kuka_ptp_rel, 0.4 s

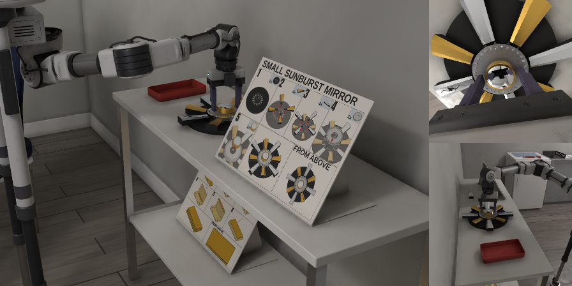R joints 66 102 -91 92 102 -89 124, 755 -177 50, 0 0 -100, 99 -14 0, 68. Torso joints 515. Base. Camera -85 -1776 698, 41 82 -39, 89 -45 0

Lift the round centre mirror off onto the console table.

PTP_REL {A1 0.01, A2 -0.05, A3 0.06, A4 0.02, A5 -0.02, A6 -0.08, A7 -0.18}
GRIP(47.4)
